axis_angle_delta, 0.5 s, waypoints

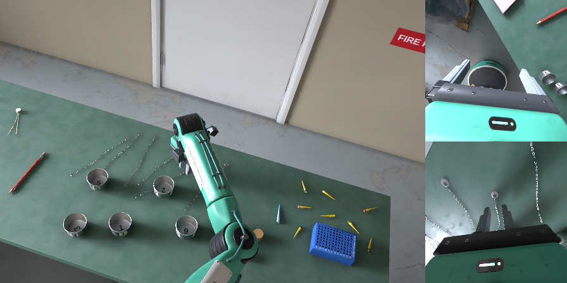R 629 -646 23, -1 0 -100, -98 -22 1, 25. L 664 7 192, 0 0 -100, 2 -100 0, 110. Camera -33 -263 1138, 51 -36 -78, -47 -88 10

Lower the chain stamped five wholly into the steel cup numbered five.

right position: 0.0 0.0 -1.5
left position: 0.0 0.0 0.0
